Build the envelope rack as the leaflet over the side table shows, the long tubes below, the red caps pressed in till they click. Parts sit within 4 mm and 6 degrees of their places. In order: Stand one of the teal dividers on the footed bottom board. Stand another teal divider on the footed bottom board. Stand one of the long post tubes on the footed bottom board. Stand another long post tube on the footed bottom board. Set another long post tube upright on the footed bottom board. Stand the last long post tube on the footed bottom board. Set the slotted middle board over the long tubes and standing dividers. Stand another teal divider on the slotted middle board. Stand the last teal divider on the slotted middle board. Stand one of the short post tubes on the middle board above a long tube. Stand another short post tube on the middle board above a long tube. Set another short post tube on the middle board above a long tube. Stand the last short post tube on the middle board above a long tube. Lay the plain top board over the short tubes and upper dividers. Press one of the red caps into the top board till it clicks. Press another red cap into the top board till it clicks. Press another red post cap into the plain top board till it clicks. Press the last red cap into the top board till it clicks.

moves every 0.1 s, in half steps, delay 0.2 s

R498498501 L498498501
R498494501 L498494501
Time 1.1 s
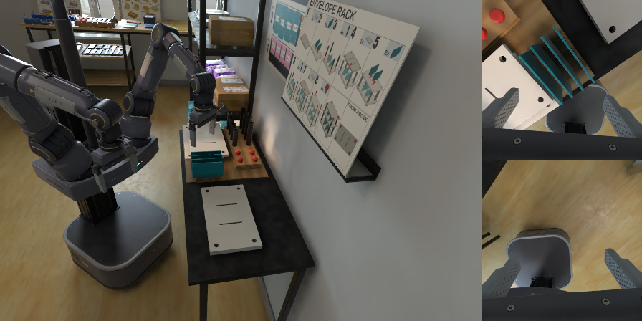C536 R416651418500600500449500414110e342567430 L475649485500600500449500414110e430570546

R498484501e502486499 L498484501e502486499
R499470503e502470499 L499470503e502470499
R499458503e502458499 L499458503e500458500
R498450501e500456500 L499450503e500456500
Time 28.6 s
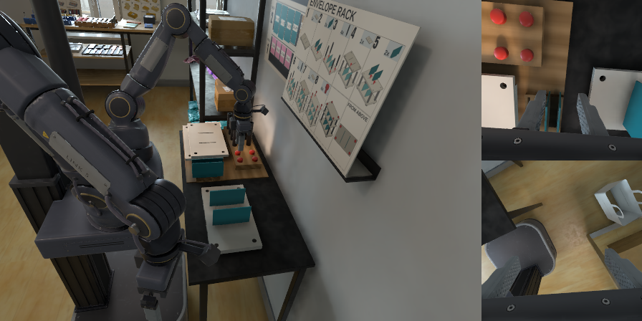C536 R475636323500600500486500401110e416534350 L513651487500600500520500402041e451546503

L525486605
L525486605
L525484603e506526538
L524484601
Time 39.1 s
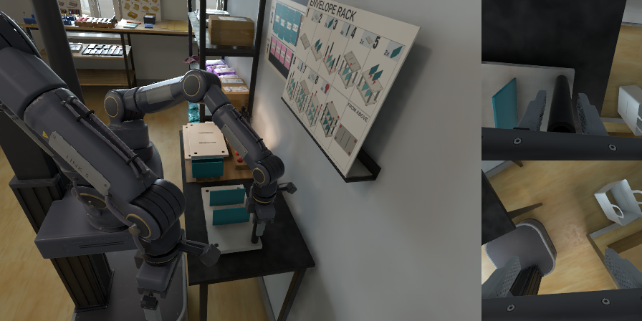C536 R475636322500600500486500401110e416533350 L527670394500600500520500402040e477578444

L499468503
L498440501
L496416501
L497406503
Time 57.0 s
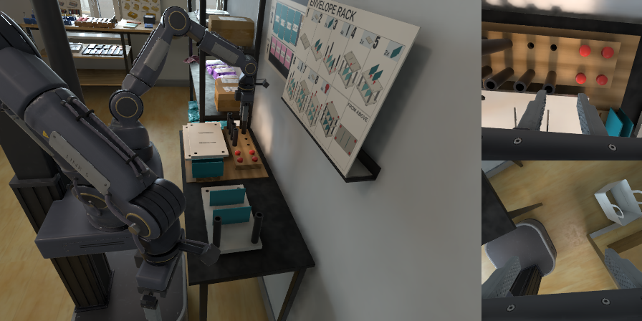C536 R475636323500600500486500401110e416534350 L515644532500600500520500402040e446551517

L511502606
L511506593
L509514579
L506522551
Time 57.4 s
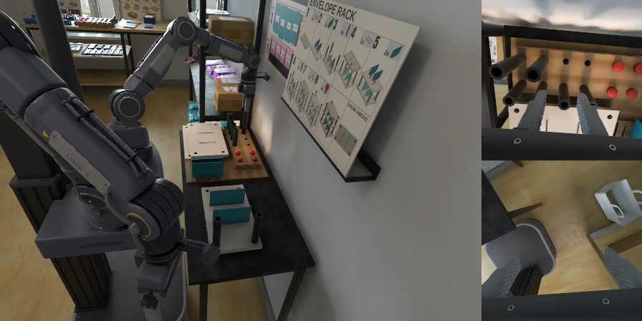C536 R475636323500600500486500401110e415534350 L519645557500600499520499402040e451562526

L502524527
L501514508
hold
hold
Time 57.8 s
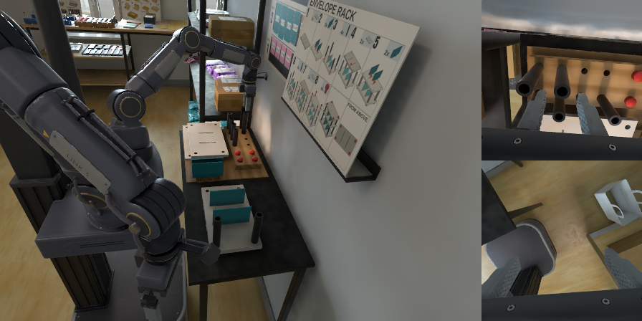C536 R475636323500600500486500401110e415534350 L520650565500600499520500402040e454568529

hold
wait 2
L499498496
hold
hold
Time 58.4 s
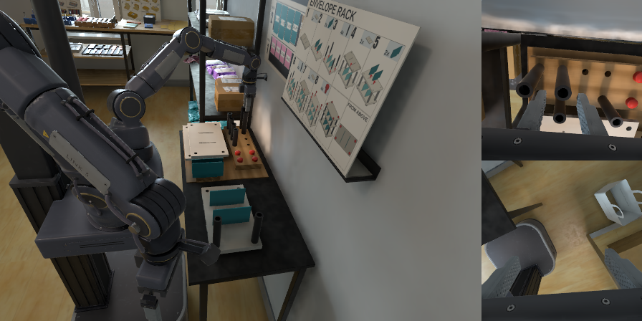C536 R475636323500600500486500401110e415534350 L520650565500600500520500402040e454568529

hold
L498512501
L497528499
L497548499
L497558499e507524515
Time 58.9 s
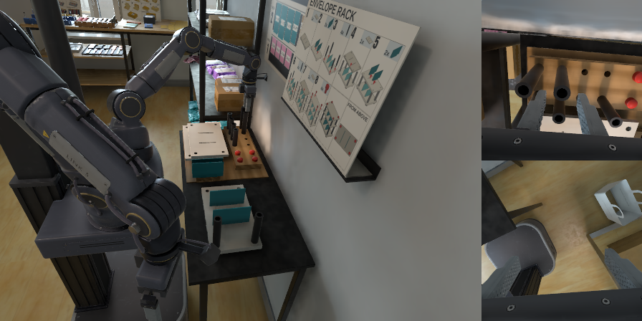C536 R475636323500600500486500401110e415534350 L520651565500600500520500402040e454568529

L497562499
L498552501
L498540501
L498528501
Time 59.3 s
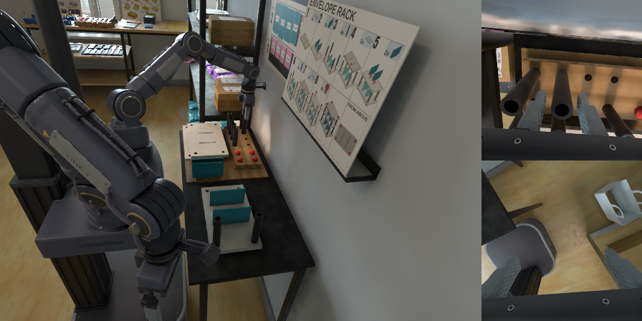C536 R475636323500600500486500401110e416533350 L520662564500600500520500402040e456572531

L497514499
hold
hold
hold
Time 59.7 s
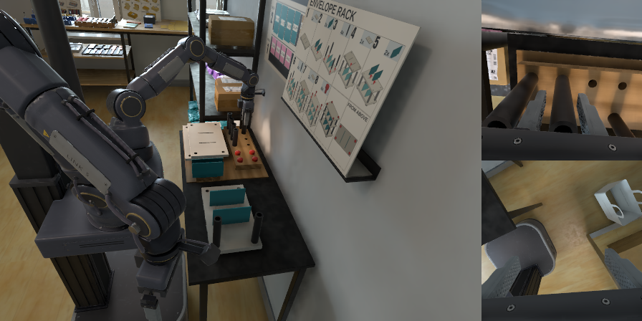C536 R475636323500600500486500401110e416533350 L520669565500600500520500402040e457575532

L499498498500500500460
hold
hold
hold
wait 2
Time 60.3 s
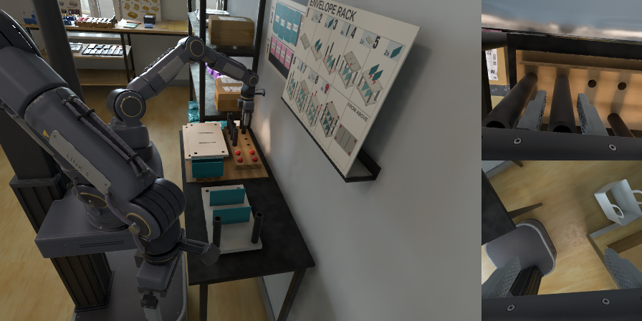C536 R475636323500600500486500401110e416533350 L520669564500600500520500402026e457575532

L498494501
L498478501
L499458498
L499430496
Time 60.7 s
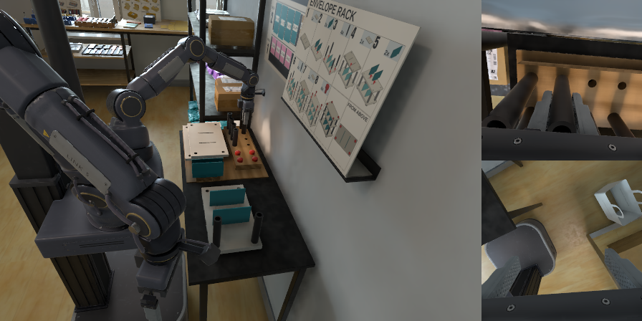C536 R475636323500600500486500401110e416533350 L520668565500600500520500402025e457575532

L498410492
L496402474
L494408454
L492414435
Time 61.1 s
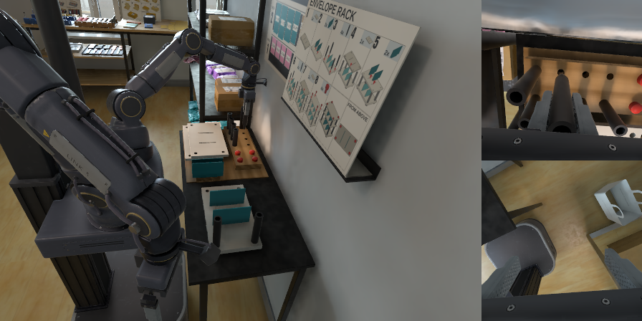C536 R475636323500600500486500401110e416533350 L519651562500600500520500402025e453566529

L493422425
L492432416
L491438415
L491452408
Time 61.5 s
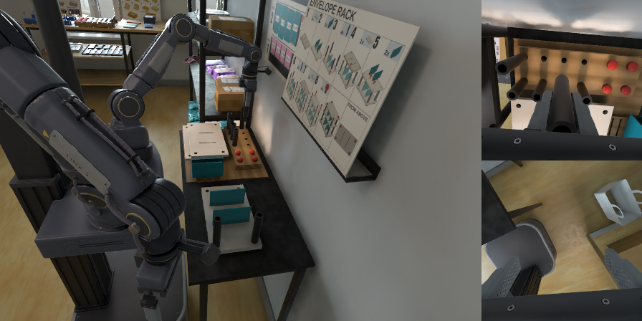C536 R475636323500600500486500401110e416533350 L518636549500600500520500402025e449557523

L491472406
L490492398
L492508396
L492516397
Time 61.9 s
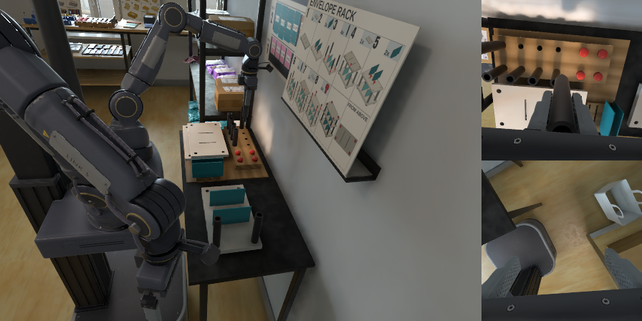C536 R475636323500600500486500401110e416533350 L517628529500600500520500402025e443548516

L490520396
L490522398e504494480
L490524398e508498480
L490526396e515498476
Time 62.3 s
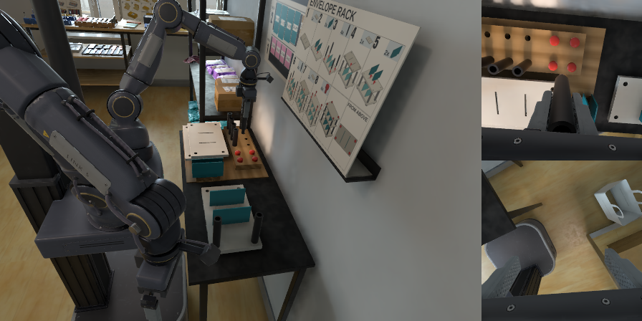C536 R475636323500600500486500401110e416533350 L515631507500600500520500402025e442544510

L492524396
L492524396
L490524398
L488524399
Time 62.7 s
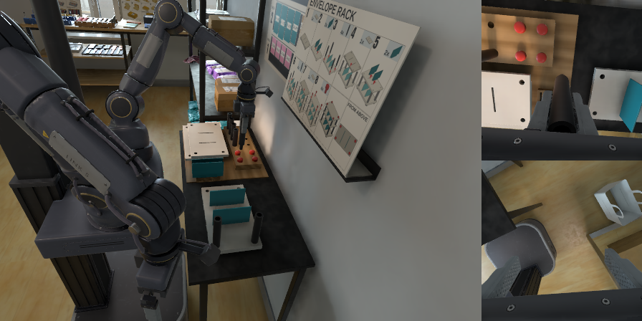C536 R475636323500600500486500401110e416534350 L513637485500600500520500402025e445543504

L488526399
L492530416
L494536437
L496538461
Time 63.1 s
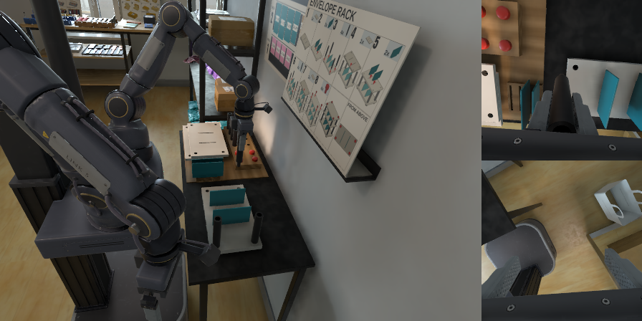C536 R475636322500600500486500401110e416534350 L511644461500600500520500402025e453544494

L496530482
L497516497
hold
hold
